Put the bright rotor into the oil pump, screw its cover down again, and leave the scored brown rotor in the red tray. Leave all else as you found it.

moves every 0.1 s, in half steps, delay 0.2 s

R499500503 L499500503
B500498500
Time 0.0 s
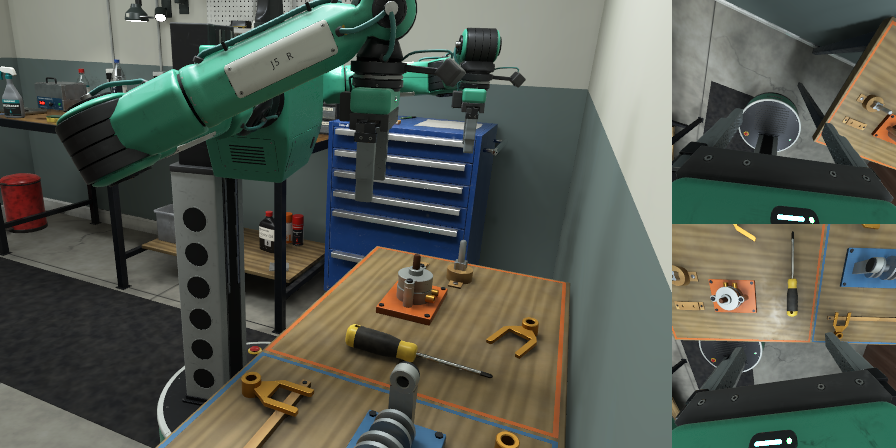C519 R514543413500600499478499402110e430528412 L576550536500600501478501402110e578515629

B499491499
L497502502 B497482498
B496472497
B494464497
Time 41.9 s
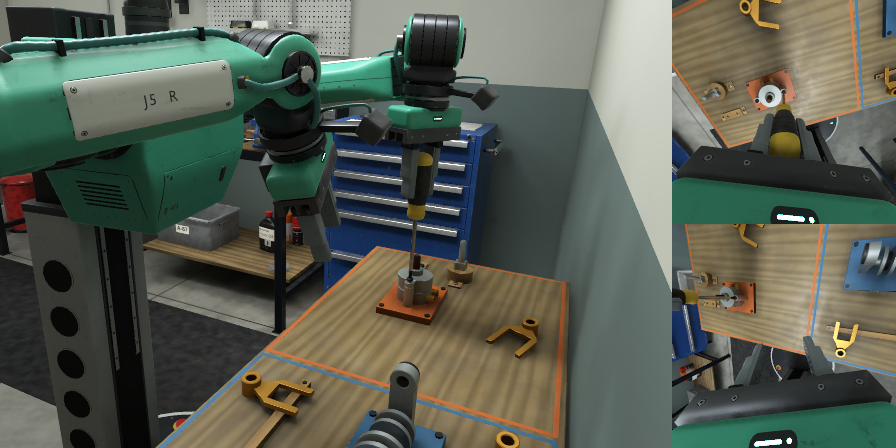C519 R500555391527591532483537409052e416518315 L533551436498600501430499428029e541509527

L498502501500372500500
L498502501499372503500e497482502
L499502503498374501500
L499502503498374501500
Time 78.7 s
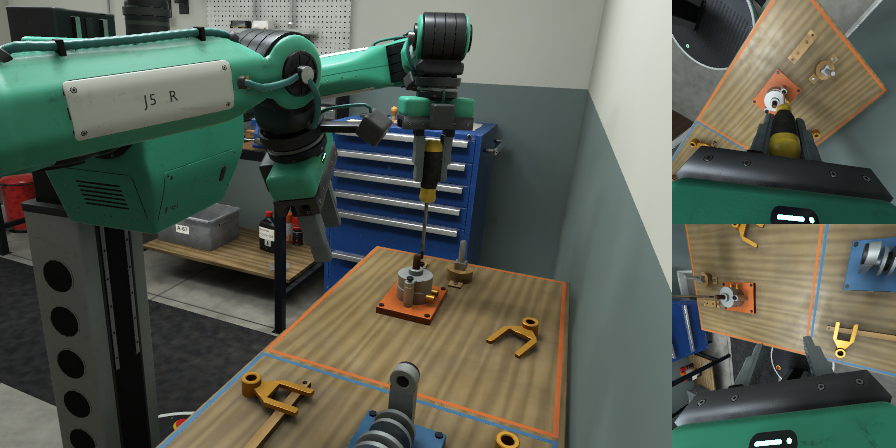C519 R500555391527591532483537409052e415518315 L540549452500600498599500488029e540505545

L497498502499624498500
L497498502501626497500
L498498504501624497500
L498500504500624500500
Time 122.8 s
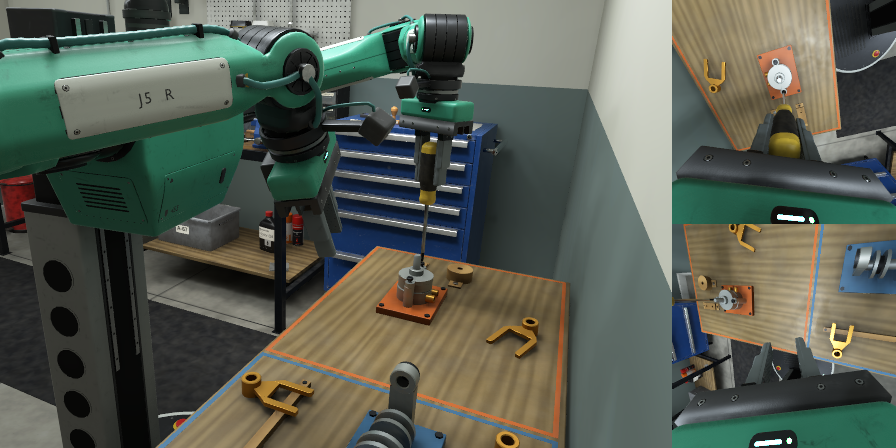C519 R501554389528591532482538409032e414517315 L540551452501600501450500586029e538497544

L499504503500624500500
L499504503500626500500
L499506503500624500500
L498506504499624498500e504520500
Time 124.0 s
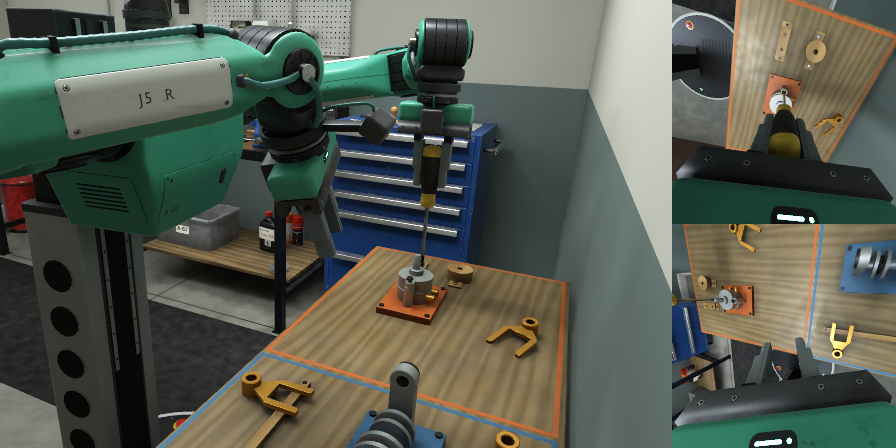C519 R501554389528591532482538409032e414517315 L540551451499600498584500446029e541510544

L499504503500624500500
L499504503500624500500
L499504503500624500500
L498504504499626498500
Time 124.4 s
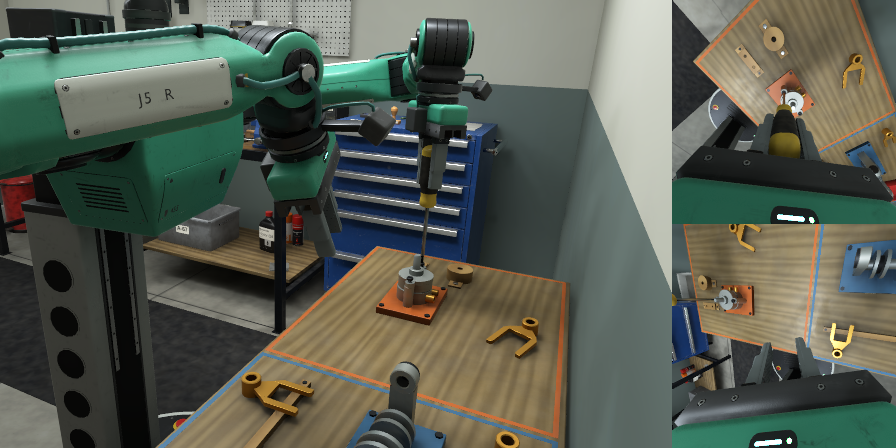C519 R501554389528591532482538409032e414517315 L540551452498600499511499401029e542513543

L498504504499626498500e502512492
L499502503499616498500
L499494503500574500500e500494496
L498486501500522500500e497472502
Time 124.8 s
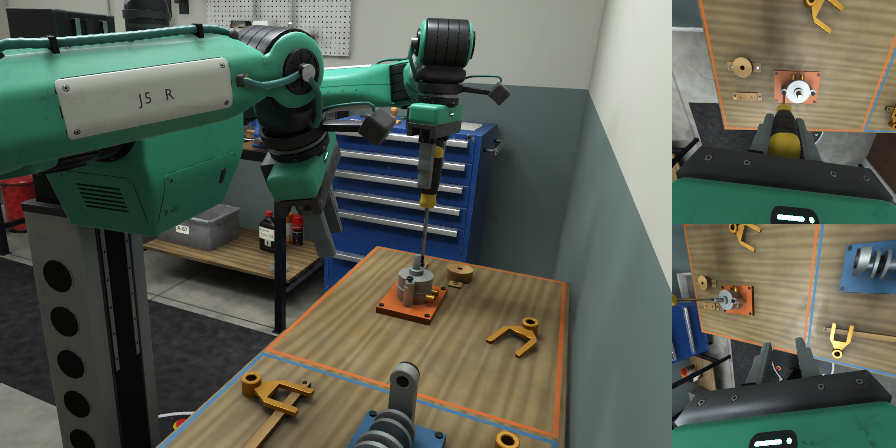C519 R501554389528591532482538409032e414517315 L540552452499600500429499430029e542515542

L497484502500456500500e495462503
L497490502500404500500e495468503
L498496504500380500500e496480505
L499498503500378500500
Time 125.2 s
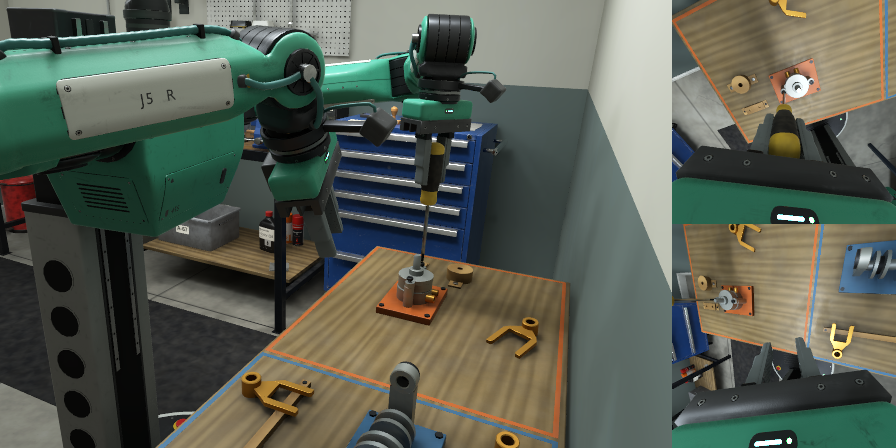C519 R501554389528591532482538409032e414517315 L540550452499600501430500429029e541509543

L499498503498378501500
L499498503498376501500e496482505
L499498503499376503500
L498496501499376503500
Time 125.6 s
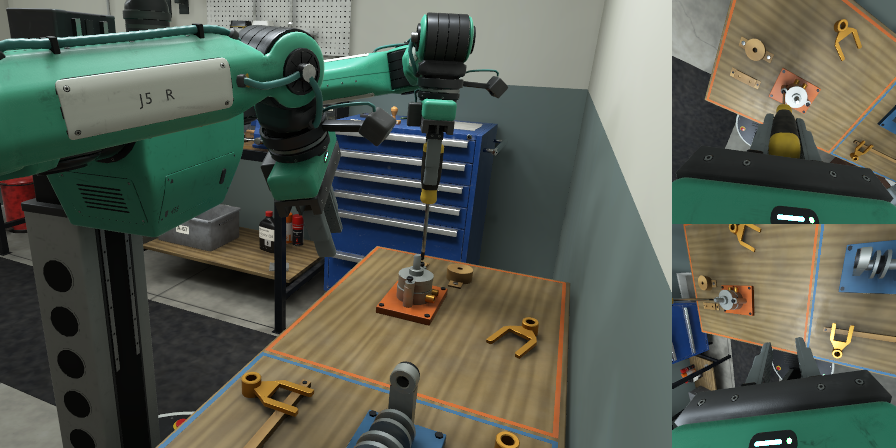C519 R501554389527591532482538409032e414518315 L540550452499600499511499401029e540506544

L499498503500374500500
L499498503500374500500e495478503
L498498504500376500500
L497498502498376501500
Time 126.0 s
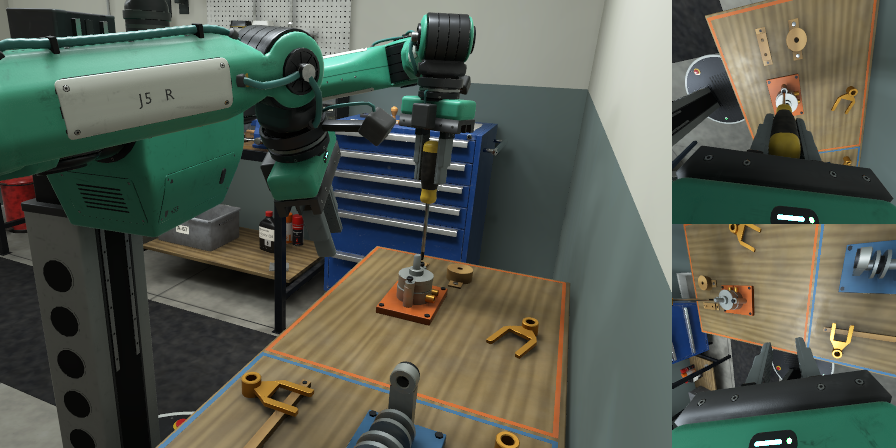C519 R501554389528591532482538409032e414517315 L540550452500600498585499447029e539501545

L498498501500376500500e493476497
L499498503501376502500
L499498503501376502500e497486495
L498498504498376501500
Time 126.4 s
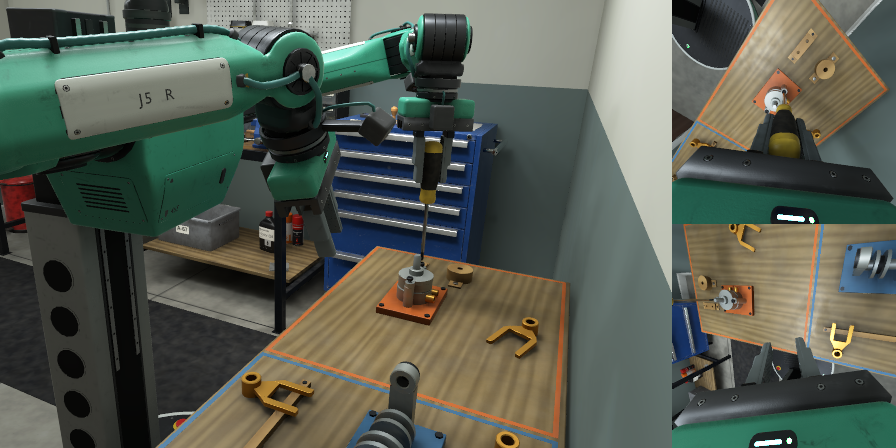C519 R501554389527591532482538409032e414518315 L540550451501600498594499533029e538496545

L498498504500374500500
L498498504500374500500
L499498503500376500500
L499500503500374500500
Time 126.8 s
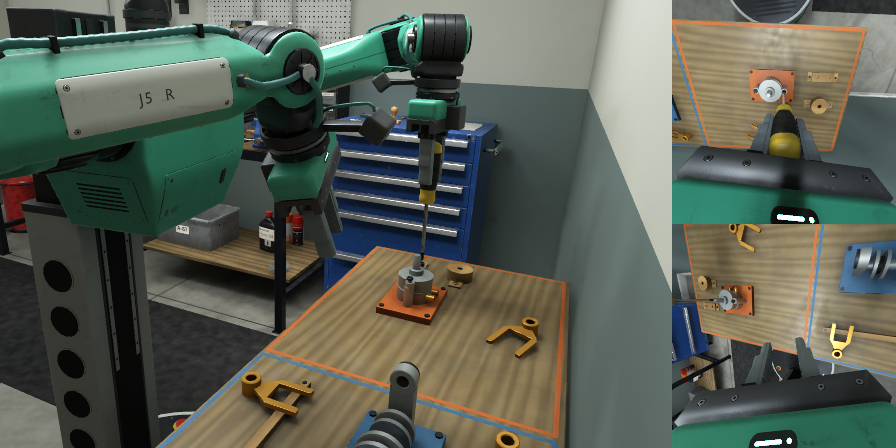C519 R501554389527591532482537409032e414517315 L540550452502600500534500594029e537493545

L499500503499374503500e490472492
L498500504498386501500
L497506502500426500500
L497512502500480500500
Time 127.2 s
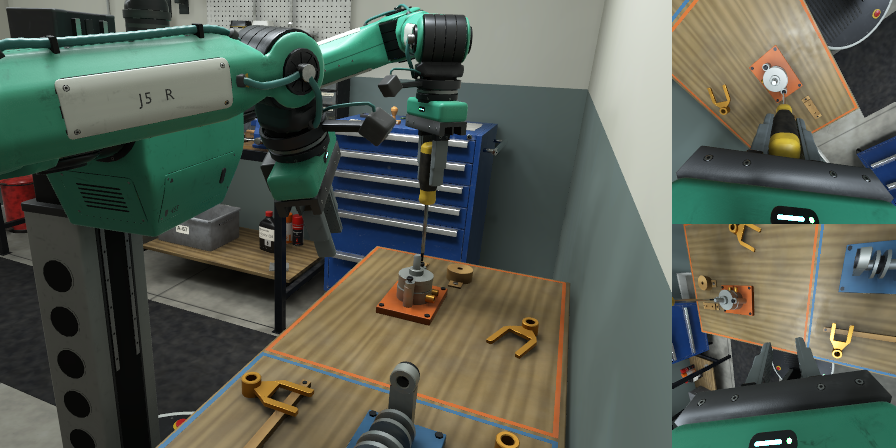C519 R501554389527591532482538409032e414517315 L540550452501600501447500585029e535487544

L499510503500544500500
L499504503500596500500
L499504503500622500500
L499504503500626500500e510530505
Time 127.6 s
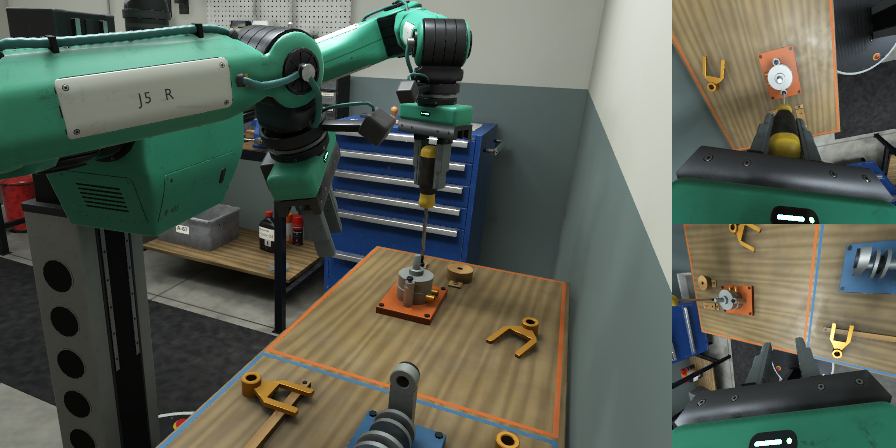C519 R501554389528591532482538409032e414517315 L540552452501600501448500585029e536489544

L499504503500626500500
L499504503499626498500
L499504503500626500500
L499504503500626500500
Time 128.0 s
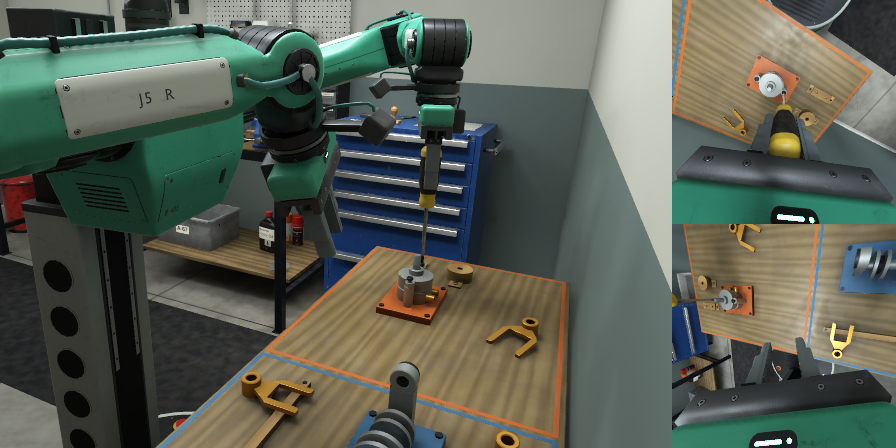C519 R501554389528591532482538409032e414517315 L540552452502600500533499594029e537495545

L498504504500626500500e504514502
L498504504499628498500
L498504504499628498500e504516502
L499504503500626500500
